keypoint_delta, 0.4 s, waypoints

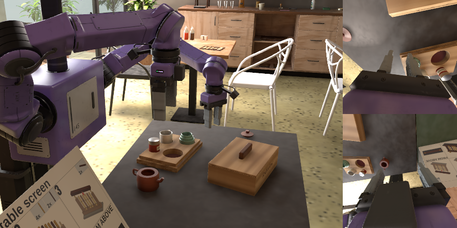R -13 330 907, 0 100 0, -25 0 -97, 94. L 159 546 1343, 0 100 0, -78 0 -63, 37. Base. Camera 657, 0 36 93, 100 -1 0

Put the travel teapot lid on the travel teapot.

R501500500 L629542603490500514508500484 B500500500
